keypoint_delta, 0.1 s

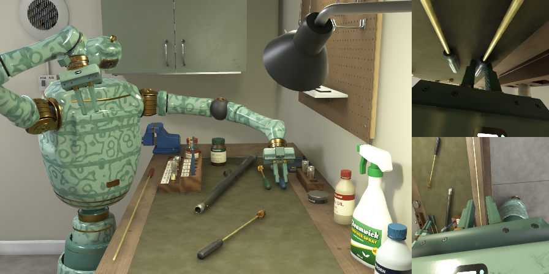R -338 175 1266, 27 93 -25, -96 24 -13, 24. L 264 478 1523, 1 77 -64, 100 -1 0, 19. Base. Camera 1397, 0 20 98, 100 1 0

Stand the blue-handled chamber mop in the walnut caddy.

R500500500 L500497500481501500518500500
